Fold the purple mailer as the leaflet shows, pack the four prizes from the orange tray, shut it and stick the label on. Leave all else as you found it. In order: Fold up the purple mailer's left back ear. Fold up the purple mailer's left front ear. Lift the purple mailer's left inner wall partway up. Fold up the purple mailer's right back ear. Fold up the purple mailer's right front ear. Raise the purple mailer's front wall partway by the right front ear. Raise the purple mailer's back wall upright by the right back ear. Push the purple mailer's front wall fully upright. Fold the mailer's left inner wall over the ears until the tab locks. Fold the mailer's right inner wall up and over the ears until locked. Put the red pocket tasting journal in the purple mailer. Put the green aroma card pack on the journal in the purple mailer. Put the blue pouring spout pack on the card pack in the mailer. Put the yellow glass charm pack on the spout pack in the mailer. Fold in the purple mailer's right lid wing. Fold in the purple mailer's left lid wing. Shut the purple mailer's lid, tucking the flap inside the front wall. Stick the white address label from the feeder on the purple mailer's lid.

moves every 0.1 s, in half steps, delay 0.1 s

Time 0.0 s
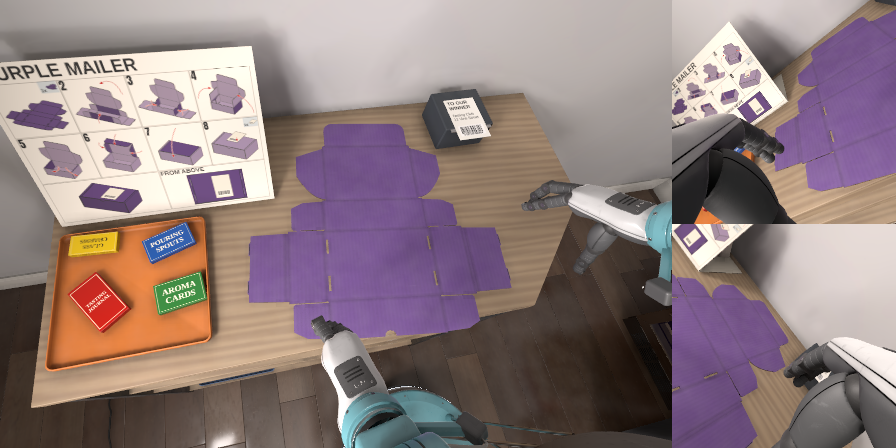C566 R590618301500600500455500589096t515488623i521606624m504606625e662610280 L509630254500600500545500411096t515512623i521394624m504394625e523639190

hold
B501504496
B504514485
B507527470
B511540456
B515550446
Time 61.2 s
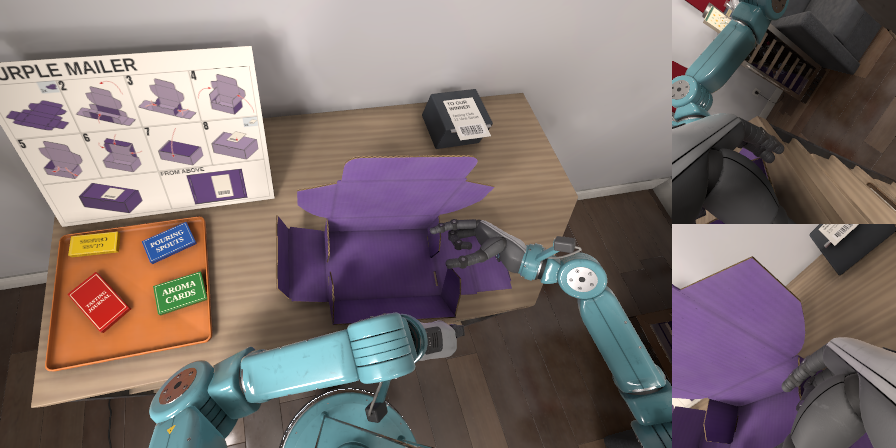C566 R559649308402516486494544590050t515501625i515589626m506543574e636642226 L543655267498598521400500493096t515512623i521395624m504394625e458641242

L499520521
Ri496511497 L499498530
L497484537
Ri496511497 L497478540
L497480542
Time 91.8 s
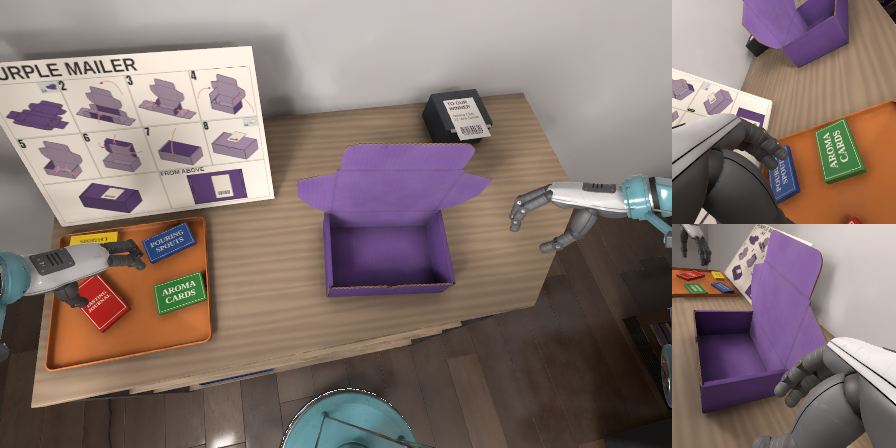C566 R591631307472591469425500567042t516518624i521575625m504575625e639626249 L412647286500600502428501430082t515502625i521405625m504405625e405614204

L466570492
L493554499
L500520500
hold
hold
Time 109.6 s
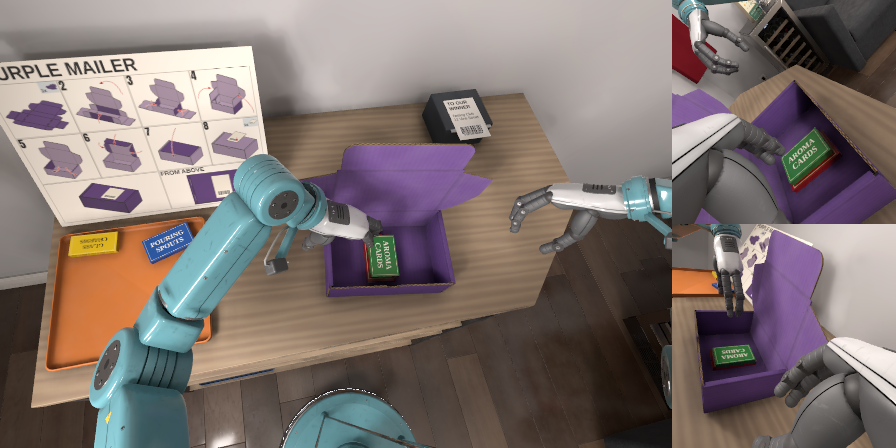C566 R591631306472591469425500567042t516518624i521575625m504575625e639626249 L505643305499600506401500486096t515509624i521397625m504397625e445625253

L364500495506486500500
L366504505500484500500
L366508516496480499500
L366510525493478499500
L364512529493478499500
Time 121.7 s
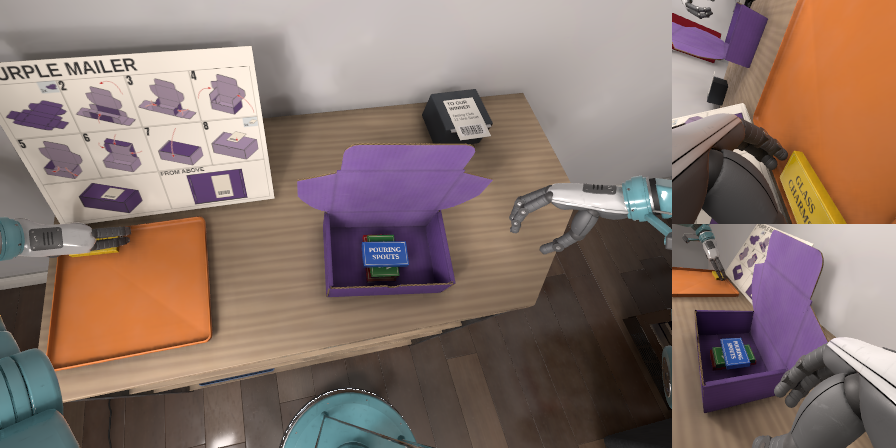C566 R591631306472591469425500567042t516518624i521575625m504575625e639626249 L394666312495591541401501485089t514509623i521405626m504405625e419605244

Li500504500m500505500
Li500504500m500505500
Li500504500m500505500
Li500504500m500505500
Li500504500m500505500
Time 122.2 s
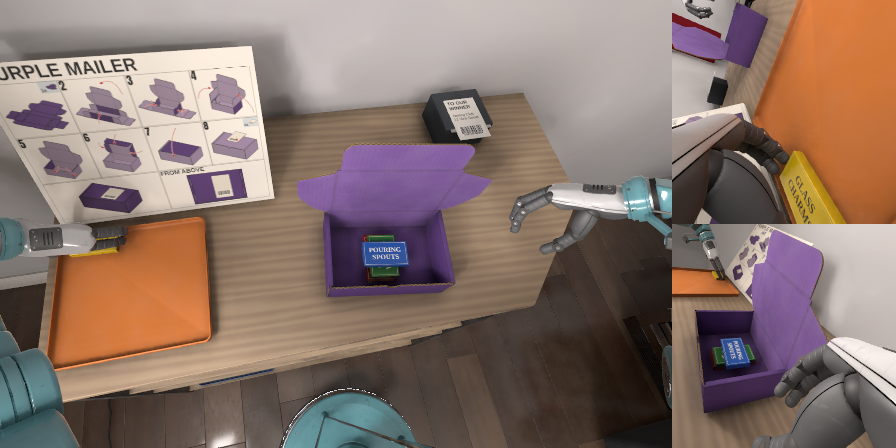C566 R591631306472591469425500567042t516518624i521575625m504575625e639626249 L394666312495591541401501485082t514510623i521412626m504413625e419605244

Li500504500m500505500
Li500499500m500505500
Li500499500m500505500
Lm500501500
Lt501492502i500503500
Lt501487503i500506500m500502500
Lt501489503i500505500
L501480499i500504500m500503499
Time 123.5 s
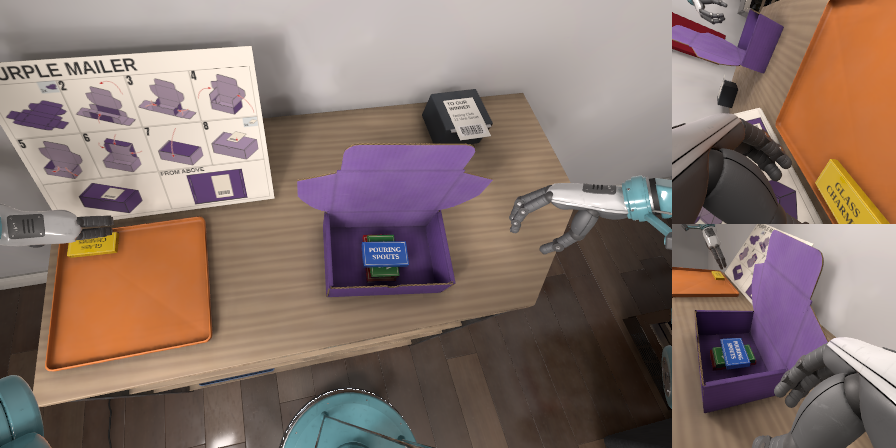C566 R591631306472591469425500567042t516518624i521575625m504575625e639626249 L396651312495591541401501485063t515498626i521418626m504422625e413607236

L590472491500502497500t500503499i500505500m500504501e487530451
L562490494t500500499i500505500m500505500
Lt500499499i500505500m500506500
L500500500t500498500i500506500m500506500
Lt500496500i500506500m500506500
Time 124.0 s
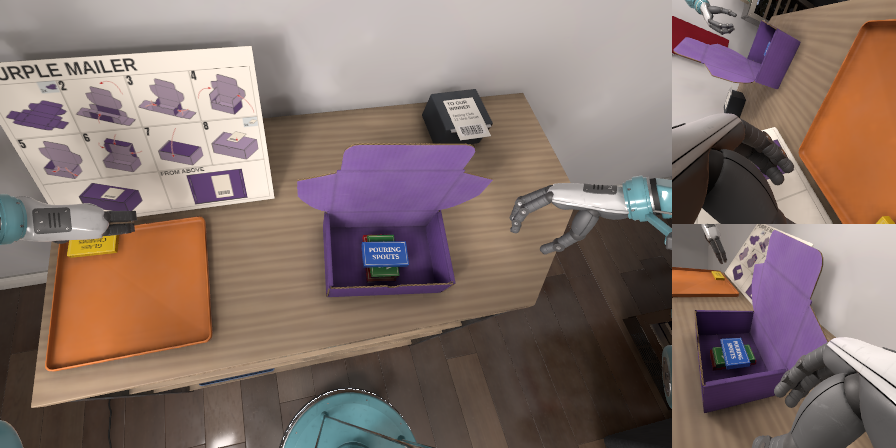C566 R591631306472591469425500567042t516518624i521575625m504575625e639626249 L411644311496591540401502486059t515500625i521425626m504428626e410612226

Lt500495500i500506500m500506500
Li500506500m500506500
L496502501499492499500t500494500i500506500m500502500
L483504503493466493500t500490500i500504500
L470504502489440486500t500487500
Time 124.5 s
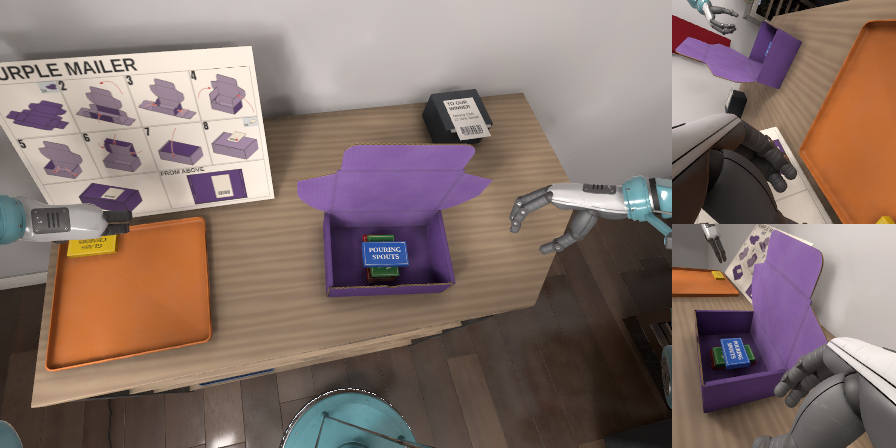C566 R591631306472591469425500567042t516518624i521575625m504575625e639626249 L410644311496592540401503484044t515494625i521434626m504436626e410612226

L465506502487430485500t500487500
L463506503487428485500t500486500
L462506504489428483500t500493500
L462506504487428482500t500496499i500503499m500502499
L463506503486428483500t500497500i500500499m500500499
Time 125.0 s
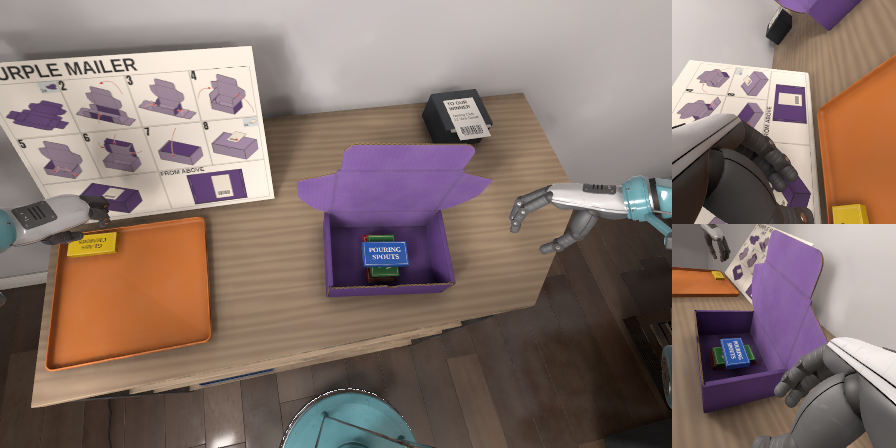C566 R591631306472591469425500567042t516518624i521575625m504575625e639626249 L402646311489596526424509435027t515478625i521436626m504435626e407613218

L463508503487428485500t500497500i500501500m500501500
L462508504487428485500t500494499i500502500m500501500
L463510503486430483500t500499500i500499501m500500501
L466512503487432485500t500498500m500499500
L472524503490440487500
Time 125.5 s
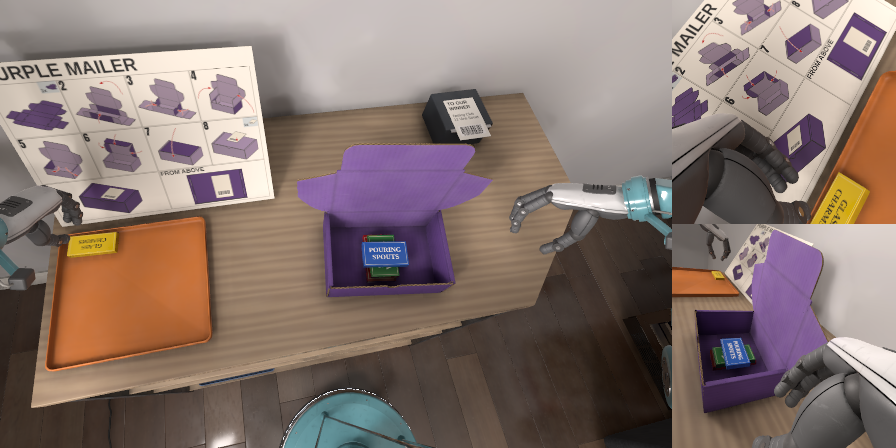C566 R591631306472591469425500567042t516518624i521575625m504575625e639626249 L391648311494600506487505401019t515471624i521438625m504437625e406611216

L482554502494464492500i500499500
L489566500
L496546499
hold
hold
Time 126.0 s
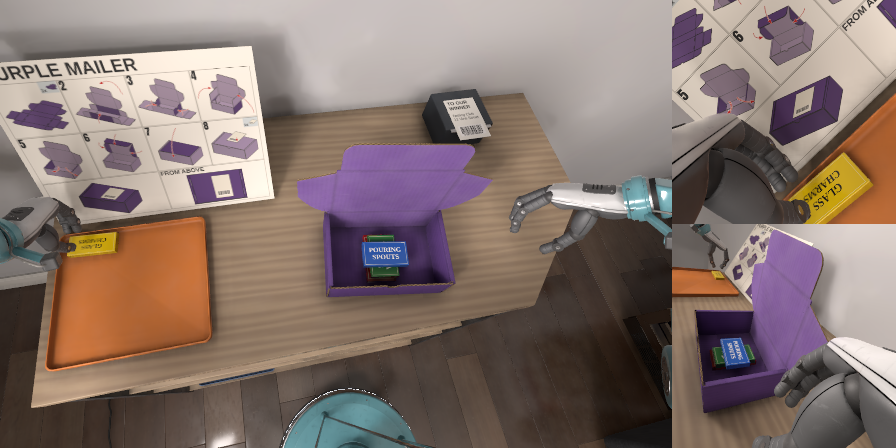C566 R591631306472591469425500567042t516518624i521575625m504575625e639626249 L387659311500600500515500401020t516471624i521436626m504436625e409615218

hold
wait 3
L499500501
hold
hold
L497518497i500499500
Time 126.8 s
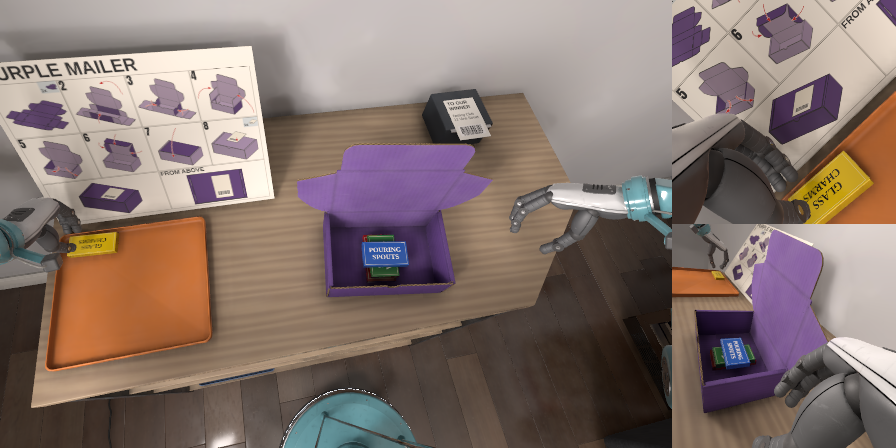C566 R591631306472591469425500567042t516518624i521575625m504575625e639626249 L387659311500600500515500401020t516471624i521436626m504436625e409615218

L496534496
L496538496
L499528499
L499518504
L497518514
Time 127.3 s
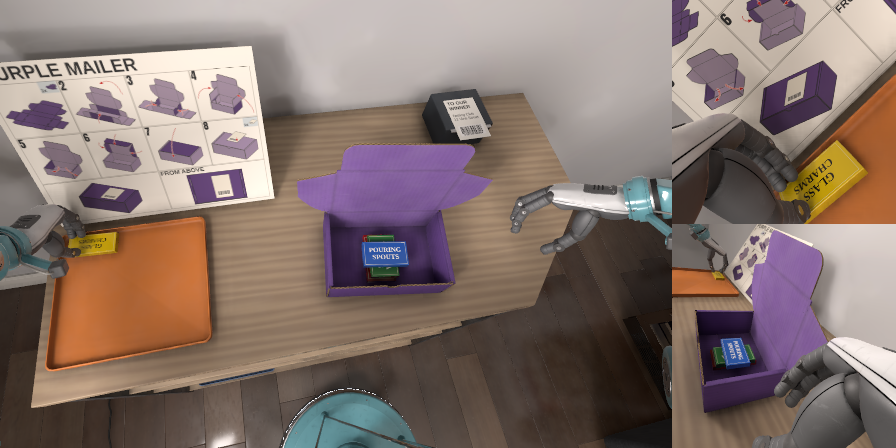C566 R591631306472591469425500567042t516518624i521575625m504575625e639626249 L386664310500600501515501401020t516471624i521436625m504436625e410617218

L496518521t499500500
L497520523t499497500
L497520523t499494499
L497518520t499492499
L499510513t500490499
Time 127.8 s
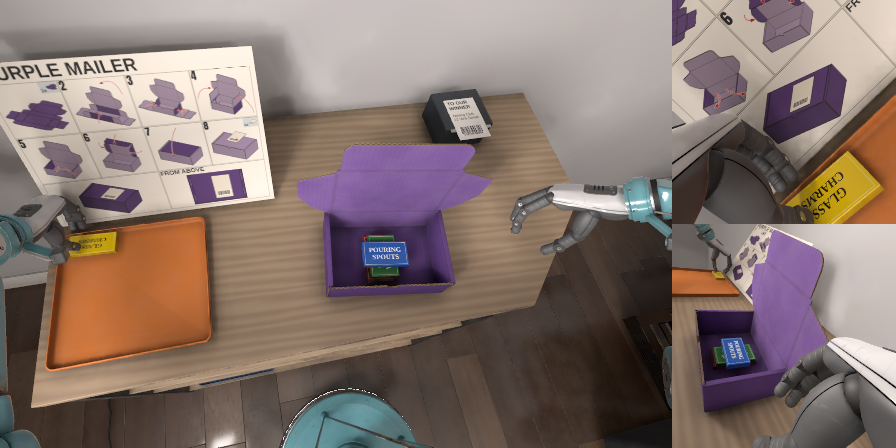C566 R591631306472591469425500567042t516518624i521575625m504575625e639626249 L385664315500600500515500401027t515477625i521435626m504436625e412617224

L500502506t500493499i500497500m500496500
L500498503t500500499i500491500m500491500
L500496500t500510499i500487500m500490500
L500494497t500513499m500487500
L501496496t501510500m500488500
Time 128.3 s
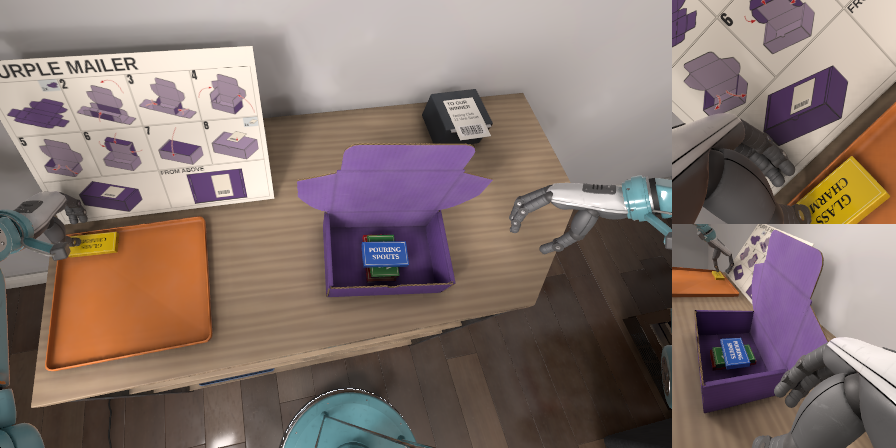C566 R591631306472591469425500567042t516518624i521575625m504575625e639626249 L385664316500600500515500401035t514477624i521425626m504428625e412617226

L499496496m499490500
L500496497
L500496497m500498500
L501498496m500503500
L501496496m500505500
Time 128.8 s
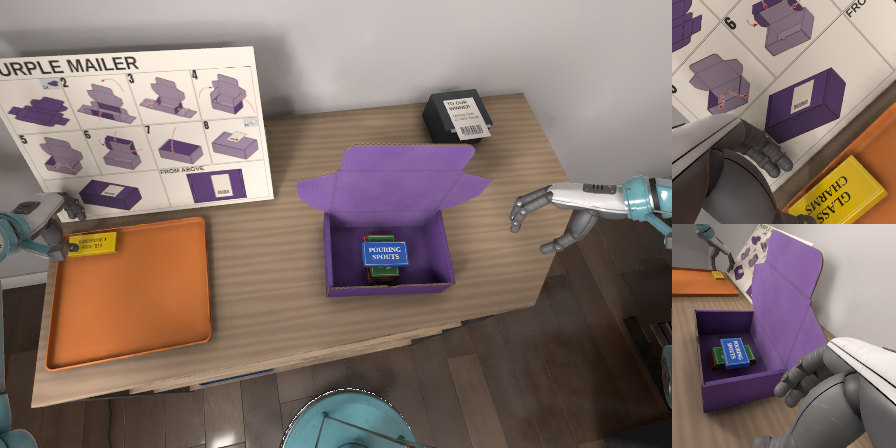C566 R591631306472591469425500567042t516518624i521575625m504575625e639626249 L385663315500600500515500401050t515485624i521422626m504417625e412616224

L501496496
hold
hold
hold
L501502496t500495500i500506500m500505500
L504502493t500489500i500512500m500511500
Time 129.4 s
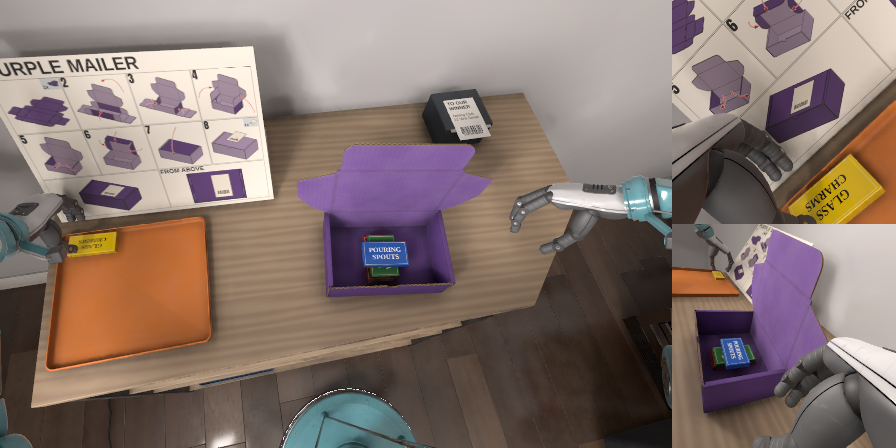C566 R591631306472591469425500567042t516518624i521575625m504575625e639626249 L385662315500600500515500401048t515485624i521422626m504421625e411616223

L503502491t500489500i500512500m500512500
L503500491t500490500i500506500m500511500
L503502491t500497500i500505500m500505500
L504502493t500497500m500503500
L504502493t500501500i500502500
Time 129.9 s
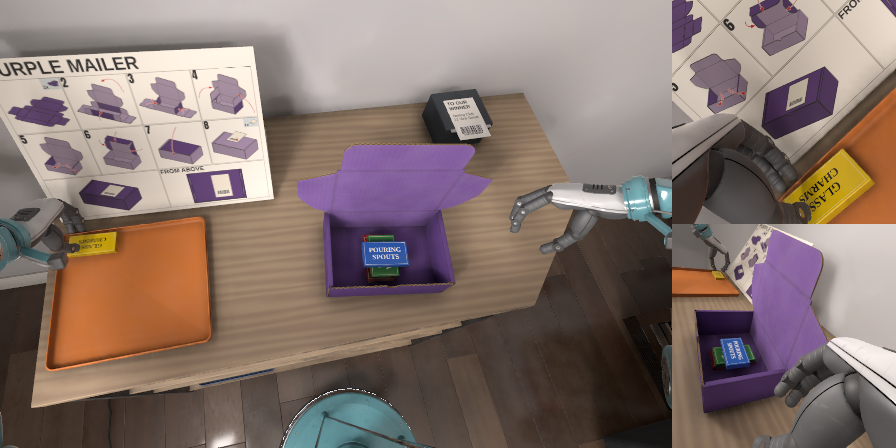C566 R591631306472591469425500567042t516518624i521575625m504575625e639626249 L386663312500600500515500401023t515473624i521434626m504435625e410616220

L504504490t500496499i500504499m500502499
L503504491t500499500i500501500m501500500
L503506494t500498500i500502500m500501500
L501514496t500495499i500503499m500502500
L501522499t500499500i500499500m500500501
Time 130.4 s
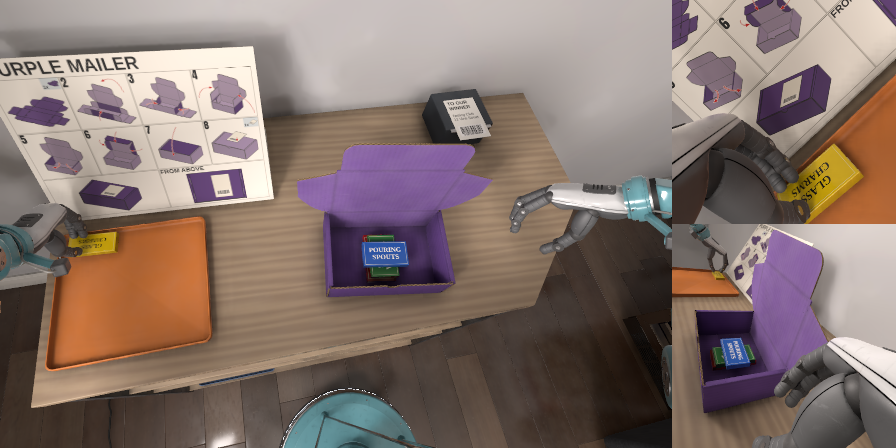C566 R591631306472591469425500567042t516518624i521575625m504575625e639626249 L387664310500600500515500401018t516471624i521438626m504437625e410617218

L500518506m500499500
L499518513i500497501
L497518520i500497501
L497518523t499498500i500497500
L497520523t499495500i500499500
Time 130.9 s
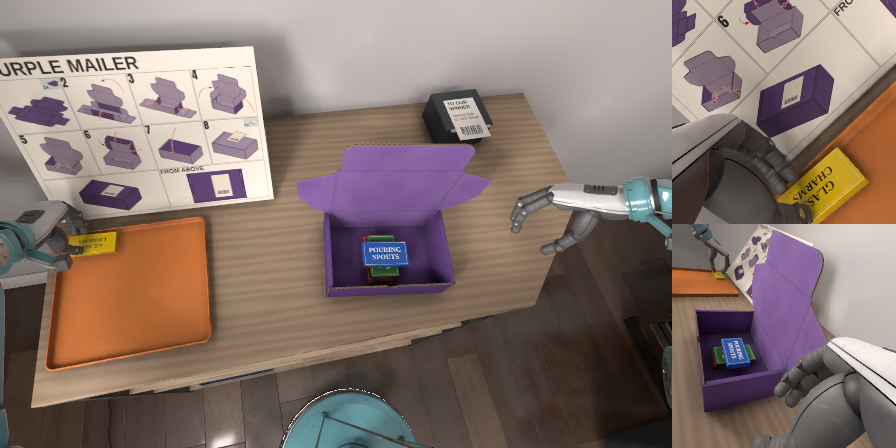C566 R591631306472591469425500567042t516518624i521575625m504575625e639626249 L387664313500600500515500401023t515475625i521437626m504436625e411617221

L499518521t499493500
L500510514t500492499i500501500
L499502507t500494499i500497500m500496500
L499500501t501502499i500492500m500491500
L500496497t500512499i500486500m500486500
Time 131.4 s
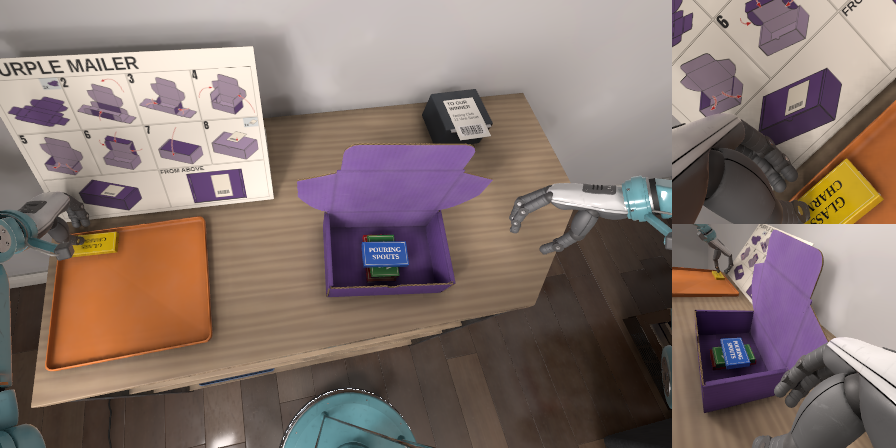C566 R591631306472591469425500567042t516518624i521575625m504575625e639626249 L386664316500600499515499401021t515471625i521435626m504434625e413617225

L501494496t500515499
L501496496t500510500
L500498497
L500496497
L501496496
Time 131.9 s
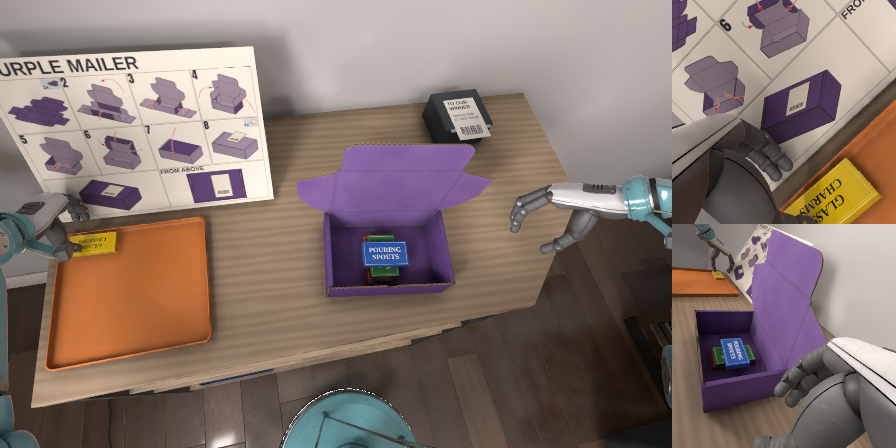C566 R591631306472591469425500567042t516518624i521575625m504575625e639626249 L386663316500600500515500401048t515485624i521422626m504422625e412617224

L501496496
L500496497
L500496497
hold
hold
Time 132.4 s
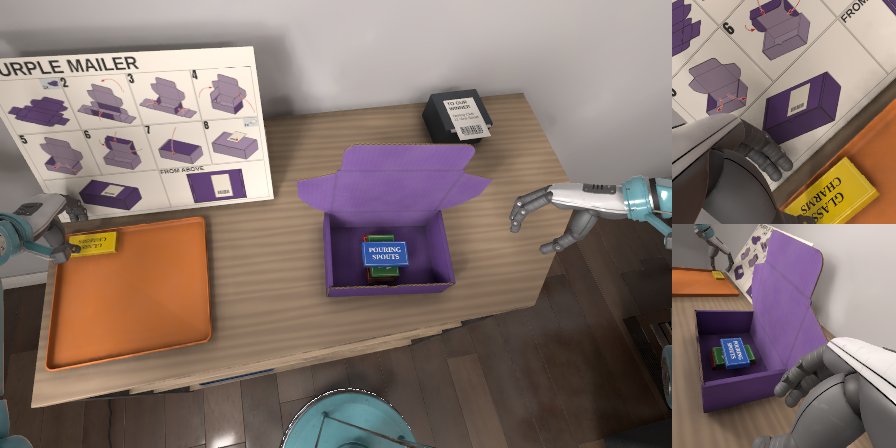C566 R591631306472591469425500567042t516518624i521575625m504575625e639626249 L387662315500600500515500401048t515485624i521422626m504422625e411617223

L500500500
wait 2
L518500479
L535502462e478496445
L532512464
L518520481
L507518487
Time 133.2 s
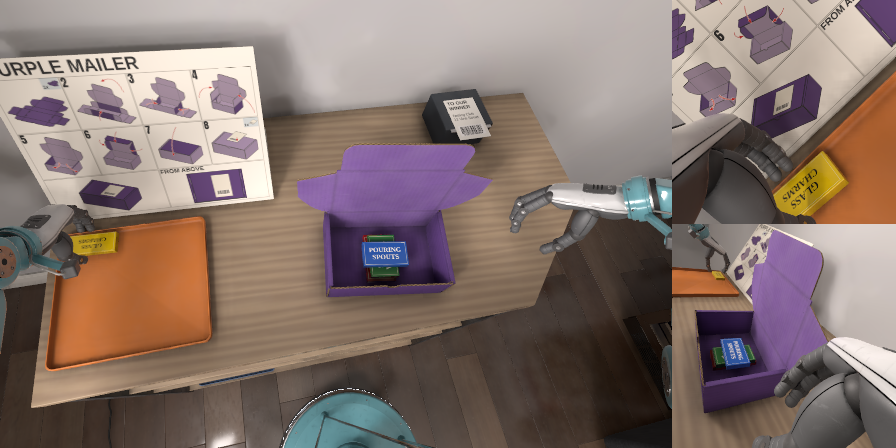C566 R591631306472591469425500567042t516518624i521575625m504575625e639626249 L392663309500600500515500401048t515485624i521422626m504422625e408616214

L504508484
L504506479
L503504480
L503506480i500502500m500501501
L503504480i500502500
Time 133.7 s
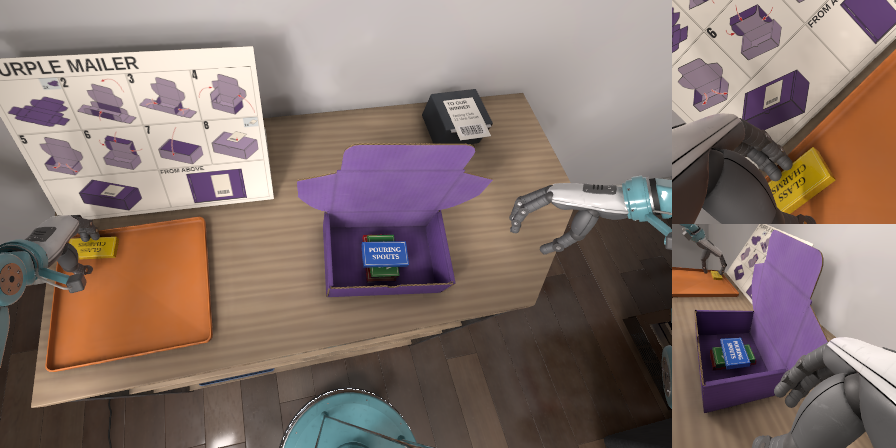C566 R591631306472591469425500567042t516518624i521575625m504575625e639626249 L393664305500600501515501401049t515485624i521420626m504421625e407616210

L501496484i500503500
L499486496
L496486513
L492492523
L493498518i500499500
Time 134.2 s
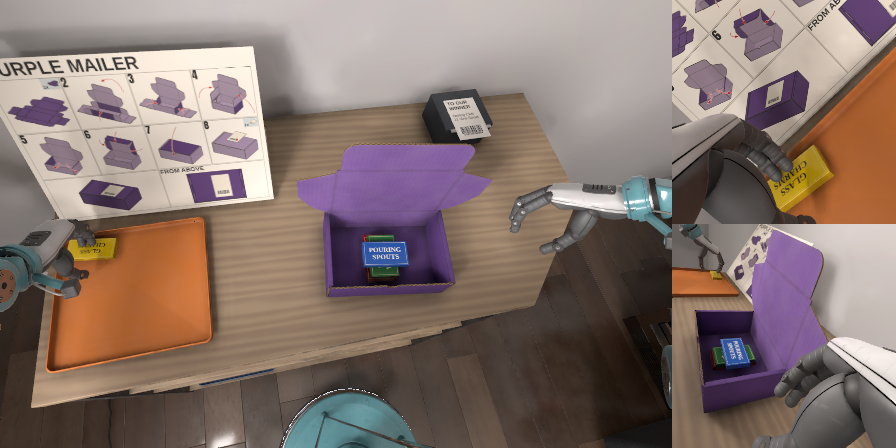C566 R591631306472591469425500567042t516518624i521575625m504575625e639626249 L393662303500600500515500401048t515485624i521422626m504422626e406614208

hold
L500500500
hold
hold
L503512503500508500500
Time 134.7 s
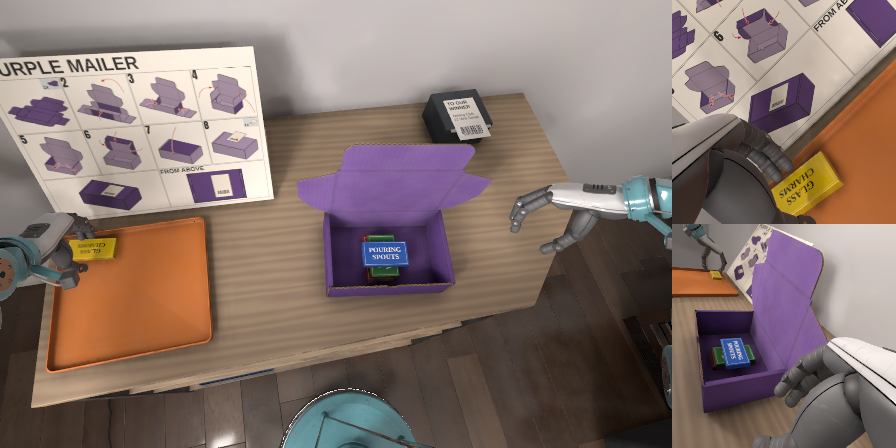C566 R591631306472591469425500567042t516518624i521575625m504575625e639626249 L392662306500600500515500401048t515485624i521422626m504422626e407615211

L504524504500514500500
L506522500500510500500
L503514491m500499500
L504514484
L504516482496502499500t500497500i500503500m501503501
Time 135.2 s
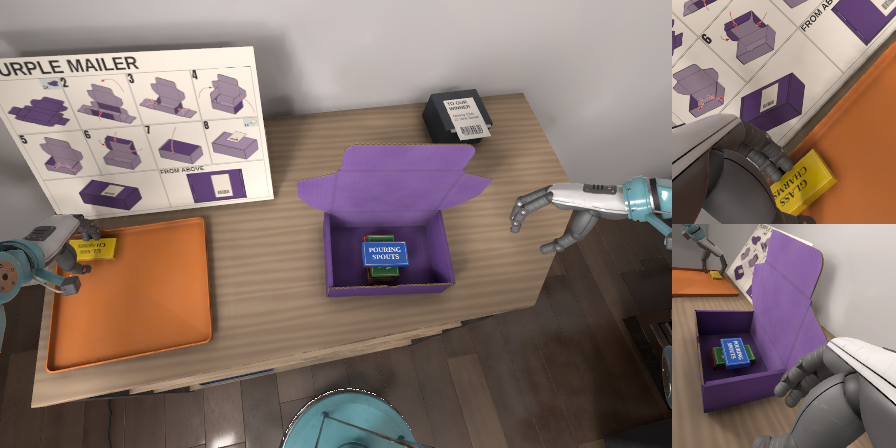C566 R591631306472591469425500567042t516518624i521575625m504575625e639626249 L393665306499600502509502400048t515485624i521422626m504421625e407616211

L506516486t500495500i500501500
Li500501500m500504501
Lt500495500i500500499m500505500
Lt500496500m500505500
Lt500496500
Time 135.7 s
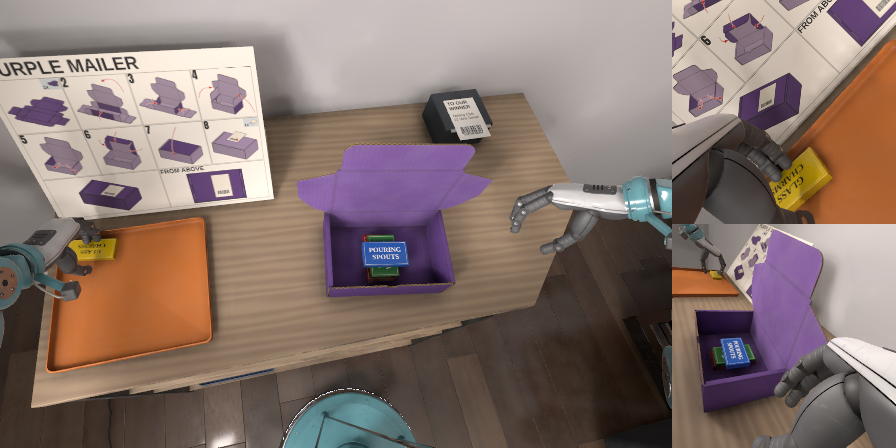C566 R591631306472591469425500567042t516518624i521575625m504575625e639626249 L393665304499600502508502400044t515480624i521419625m504423625e407615209

Lt500496500i501500500
Lm500504501
Lt500496500
Lm500503501
Lt500496500i500501500m500503501
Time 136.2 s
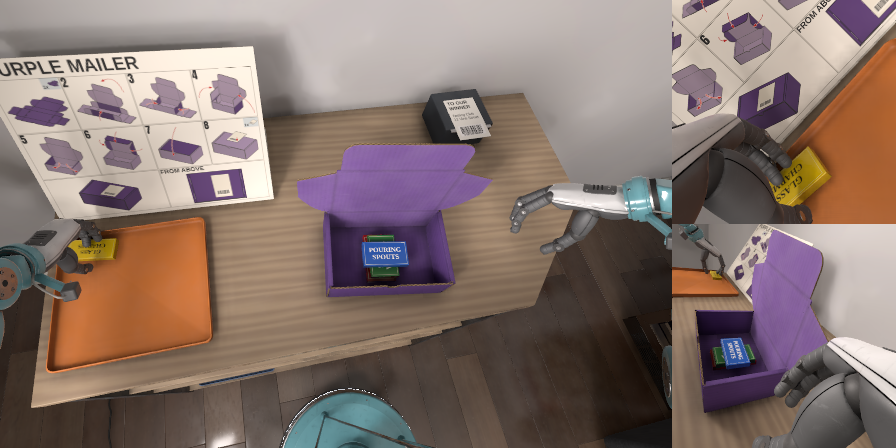C566 R591631306472591469425500567042t516518624i521575625m504575625e639626249 L394665304500600502508502400038t515475624i522417625m504428624e407615209

Lt500496500m500503501
Lt500496500
Lt500496500m500502501
Lt500497500m500502502
Lt500497500m500502502
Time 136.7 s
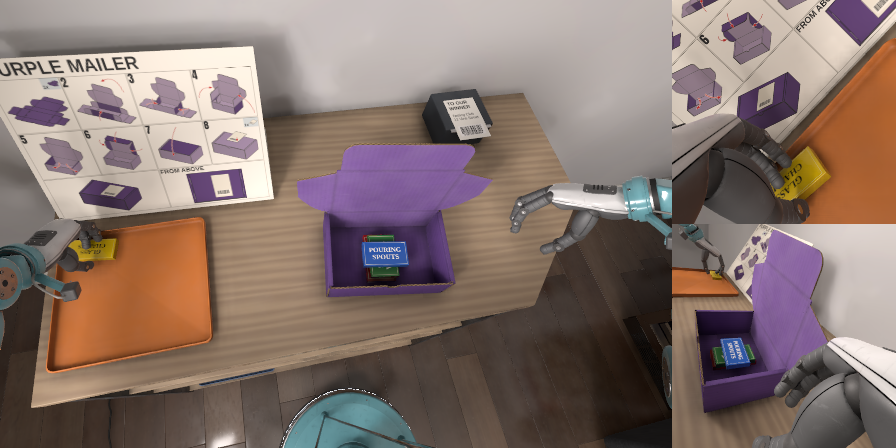C566 R591631306472591469425500567042t516518624i521575625m504575625e639626249 L394665304500600501508501400029t515469624i522417625m504432624e407615209

Lt500496500m500502502
Lm500503501
Lt500496500
Lt500496500m500502501
Lm500502502
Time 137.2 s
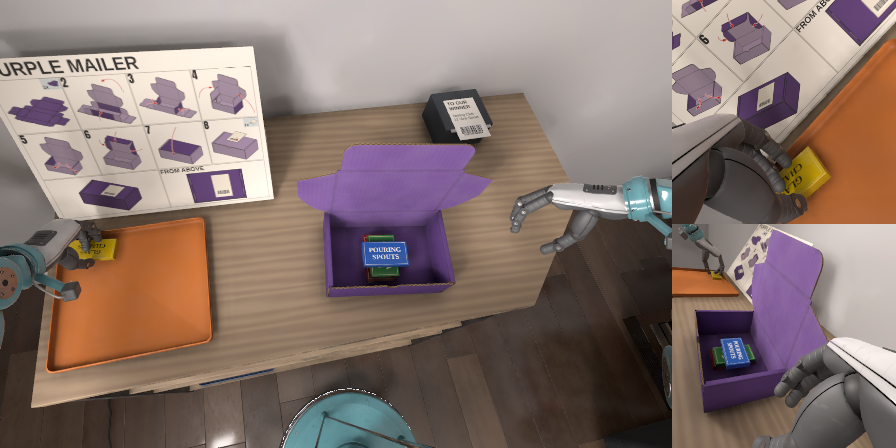C566 R591631306472591469425500567042t516518624i521575625m504575625e639626249 L394665304500600501508501400022t516464625i522418625m504437624e407615209

Lt500496500m500502502
Lt500496500m500502502
Lm500502501
Lt499496500m500502501
Lm500502501
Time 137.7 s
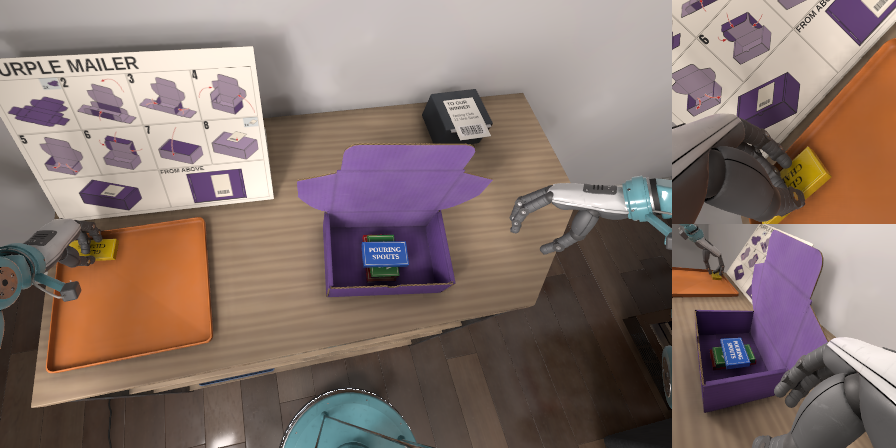C566 R591631306472591469425500567042t516518624i521575625m504575625e639626249 L394665304500600501508501400015t516459625i522418625m504442624e407615209

hold
Lm500502501
hold
Lm500502501
hold
Lm500502501
hold
Lm500502501
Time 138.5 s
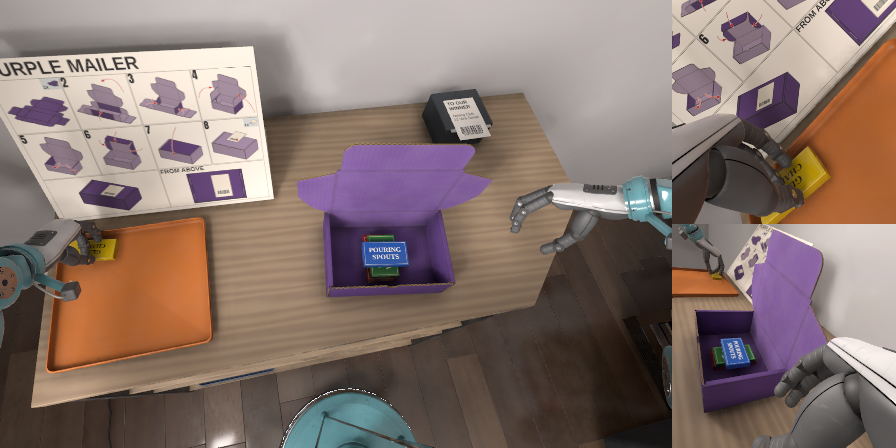C566 R591631306472591469425500567042t516518624i521575625m504575625e639626249 L394665304500600501508501400010t515458625i521417625m504448624e407615209

hold
Lt500496498i500503500m500497501
Lt501492497i499506500m500498501
Lt501489496i499508500m500499501
Lm500499501
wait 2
L499496496t500497498i500507500m500497501
L500482497t500512501i500505500m500490502
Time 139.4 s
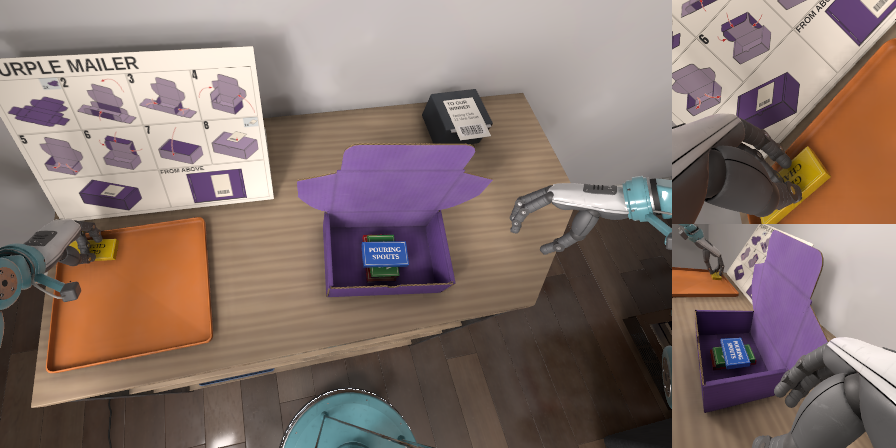C566 R591631306472591469425500567042t516518624i521575625m504575625e639626249 L394665304500600501508501400006t516454624i521417625m504449623e407615209

L504480501t500524502i500502500m500479502
L510490504t500530502i500497500m500477501
L514500506t499526500
L516502507i500498500m500488500
L516500507
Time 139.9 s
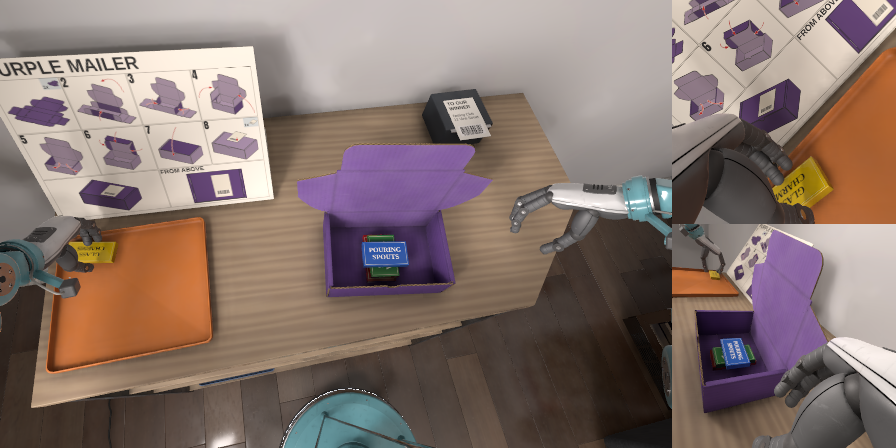C566 R591631306472591469425500567042t516518624i521575625m504575625e639626249 L395662304500600500508500400043t516480625i521420625m504425626e406614209

L514500506m500496500
L514502506t500501500
L514502506
L514502506
L514500506
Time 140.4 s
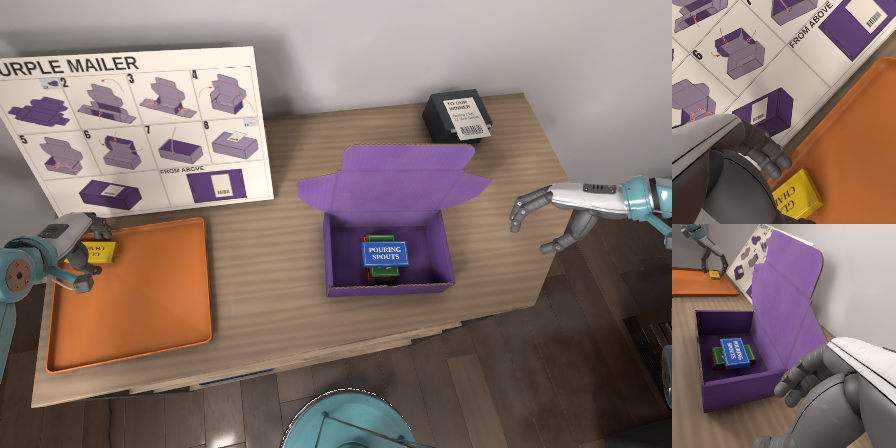C566 R591631306472591469425500567042t516518624i521575625m504575625e639626249 L399662306500600499508499400055t515488624i521419625m504418626e407616210

L516500507
L516502507
L514502506
L511504506500502500500
L509512503
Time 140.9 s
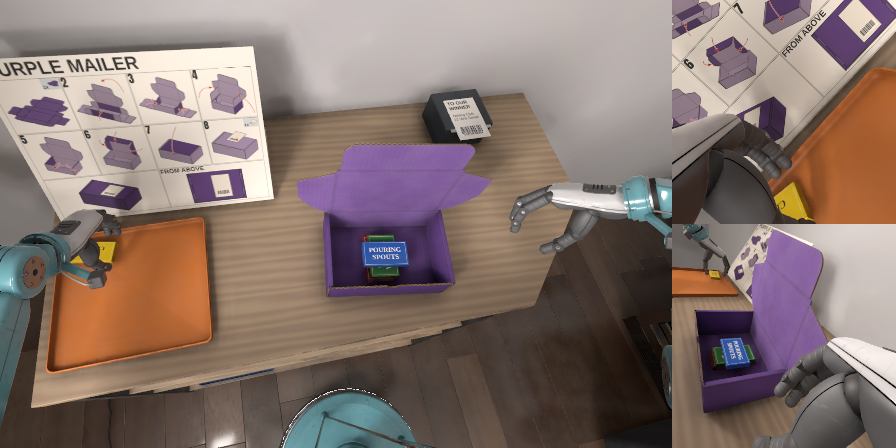C566 R591631306472591469425500567042t516518624i521575625m504575625e639626249 L403663307500600500508500400055t515488624i521419625m504418626e408617212

L504520501
L500522500
L500516500
L500510497
L499508496
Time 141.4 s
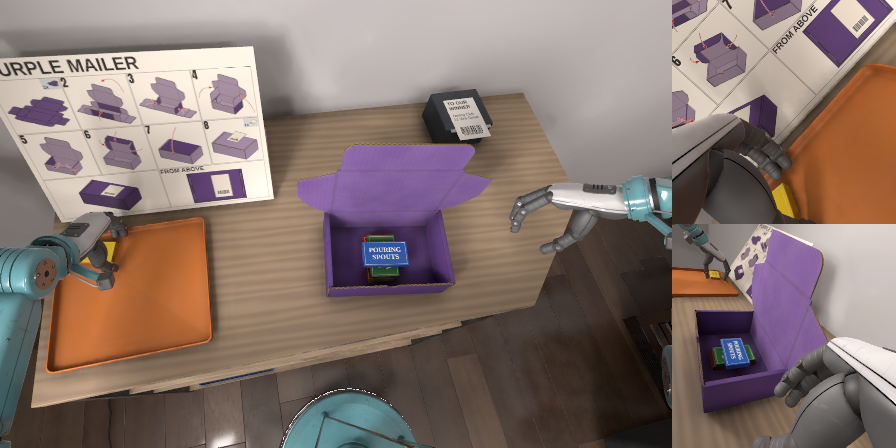C566 R591631306472591469425500567042t516518624i521575625m504575625e639626249 L404666308500600500507500400054t515488624i521419625m504420625e409619212

L496506493
L490504490m499498500
L480502492500502500500m499497500
L472500495500506500500
L467500493500508500500m500499500
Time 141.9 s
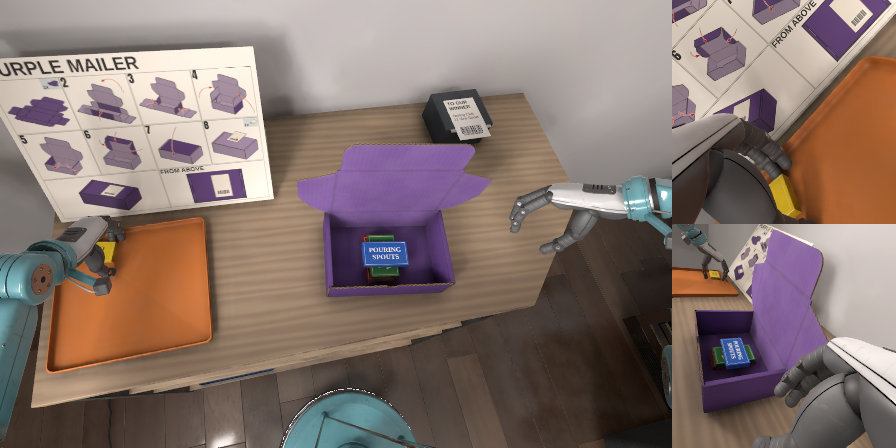C566 R591631306472591469425500567042t516518624i521575625m504575625e639626249 L402667306500600500506500400054t515488624i521419625m504419625e408618210

L467500493500508500500
L467502493500508500500
L469500495500506500500
L480500497500504500500
hold
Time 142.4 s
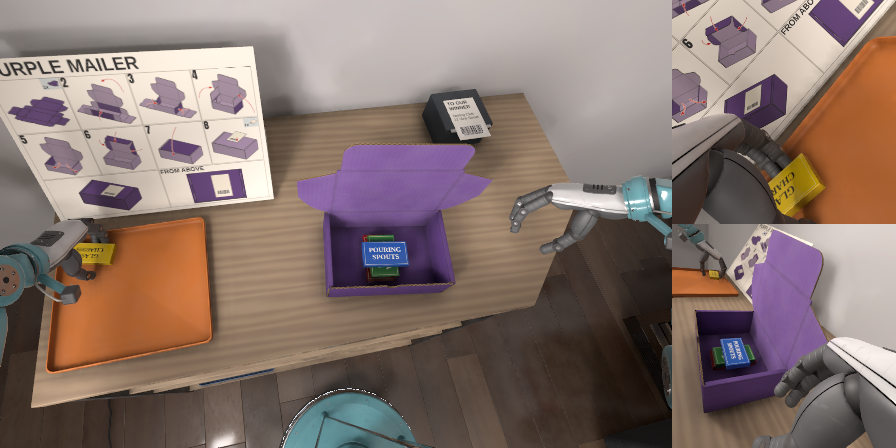C566 R591631306472591469425500567042t516518624i521575625m504575625e639626249 L394667304500600500499500400055t515488624i521419625m504418625e407616210

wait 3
Lm500499501
L500502500
hold
hold
Lt500495500i500505500m500505500
hold
Lt500495500i500505500m500506499
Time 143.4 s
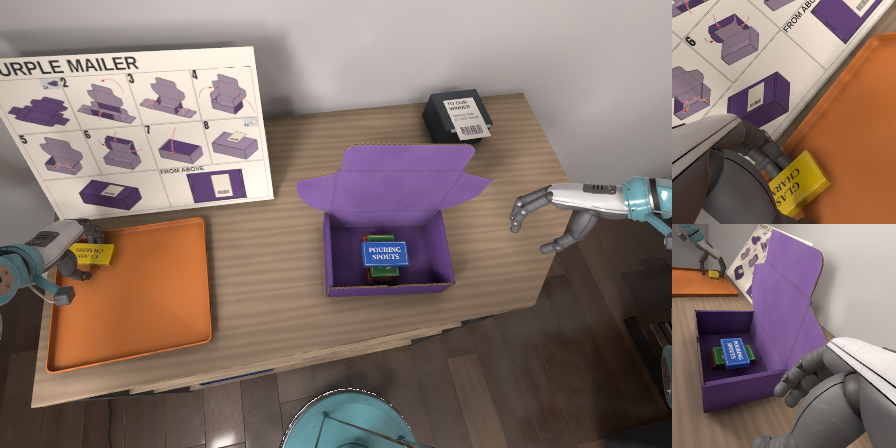C566 R591631306472591469425500567042t516518624i521575625m504575625e639626249 L393667304500600501499501400053t515488624i521419626m504419626e407616211

Lt500496500i500505500m500506499
Lt500496500i500505500m500506500
Lt500496500i500505500m500505500
Lt500496500i500506500m500505500
Lt500495500i500506500m500505500
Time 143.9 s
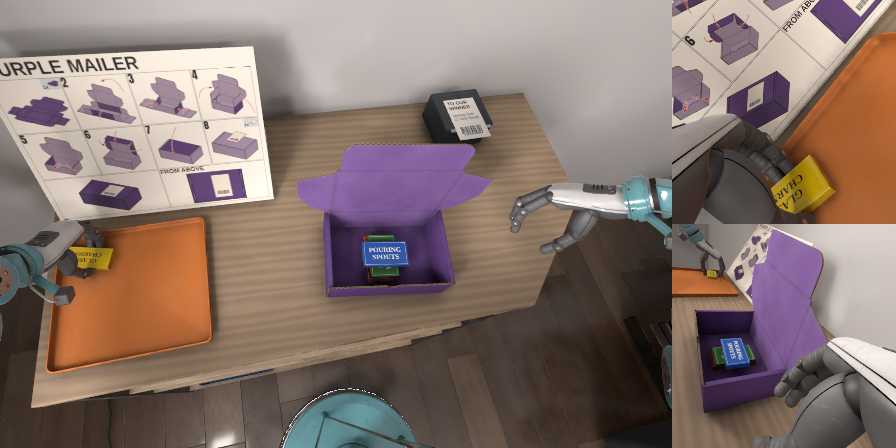C566 R591631306472591469425500567042t516518624i521575625m504575625e639626249 L393667304500600500499500400040t515482624i521427626m504427625e407616211

Lt501500500i500506500m500501500
Lt500497499i500502499
Lt501492499i500504499m500502499
Lt501487498i500506498m500503499
L500478497
L500438492i500508498m500505499
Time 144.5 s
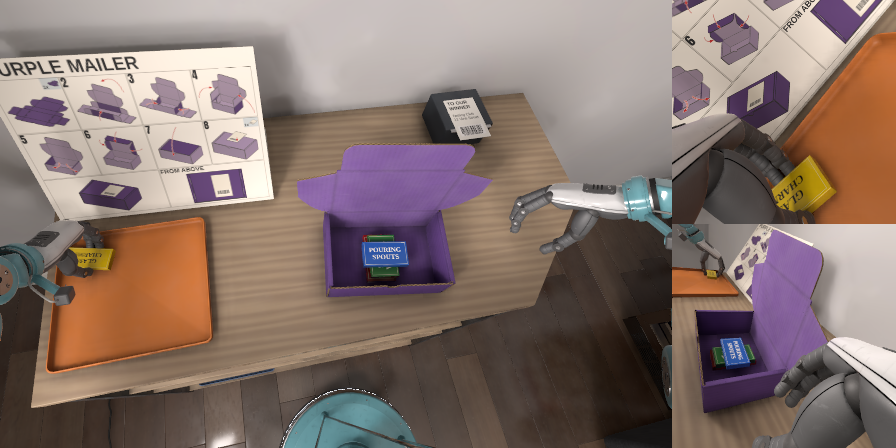C566 R591631306472591469425500567042t516518624i521575625m504575625e639626249 L393667304500600500499500400036t515481624i521430626m504429625e407616211

L504410490t500489498
L515408490
L545426494499510499500
L581448498499528499500
L613470499500542500500
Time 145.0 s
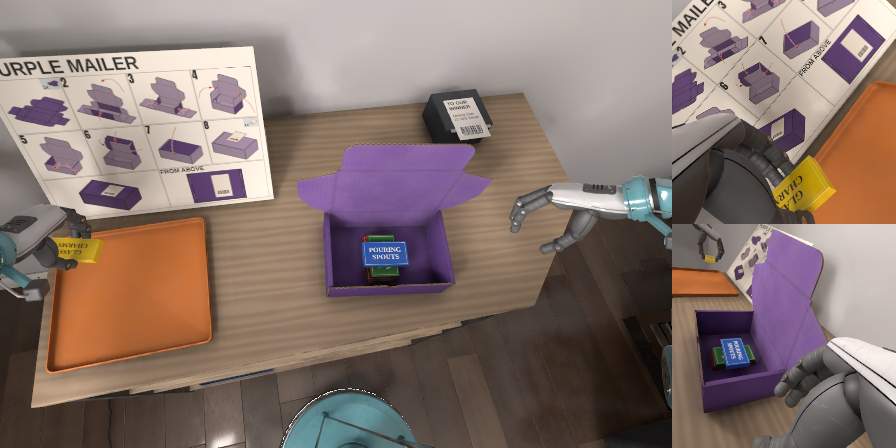C566 R591631306472591469425500567042t516518624i521575625m504575625e639626249 L400647302500600500494500400035t515480624i522431625m504430626e403608208

L632486501500546500500
L640492500500546500500
L643494500499548499500
L644494502499548499500
L644494502500548497500
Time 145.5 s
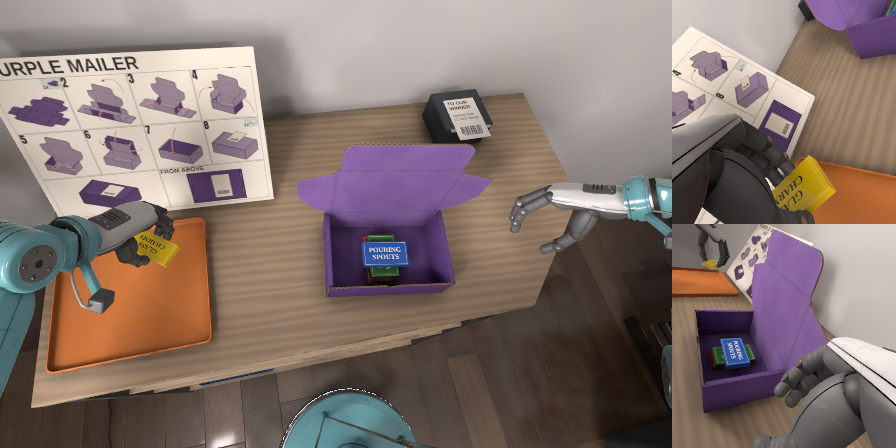C566 R591631306472591469425500567042t516518624i521575625m504575625e639626249 L435643302499600500453499412035t515480624i522431625m504430626e406612213

L644494502501546499500
L643494500500546500500
L643494503499546499500
L643494503499546499500
L640496503501544499500
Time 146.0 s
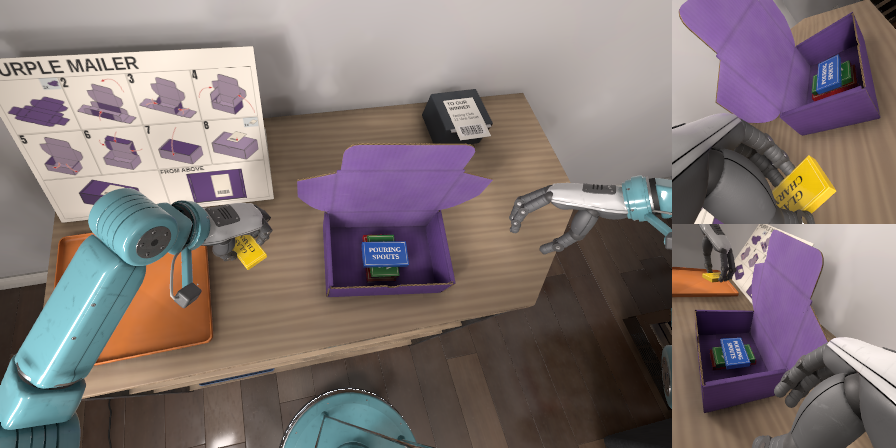C566 R591631306472591469425500567042t516518624i521575625m504575625e639626249 L473642303500600499421499439035t515480624i522431625m504430626e418620231

L637500503501542499500
L634502506499538499500
L634502509499536499500
L634502509501536499500
L633502508501536499500
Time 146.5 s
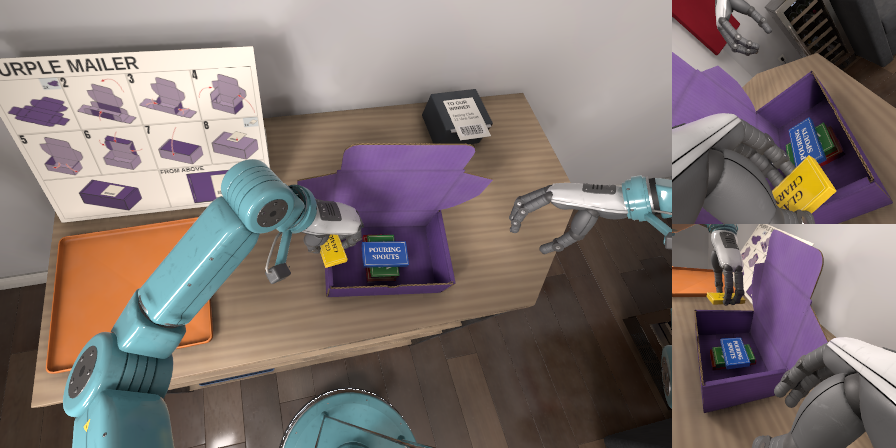C566 R591631306472591469425500567042t516518624i521575625m504575625e639626249 L509642304500600499404499472035t515480624i522431625m504430626e439622251

L617512506501532499500
L592532506501526499500
L558534504501516499500
L524520501
hold
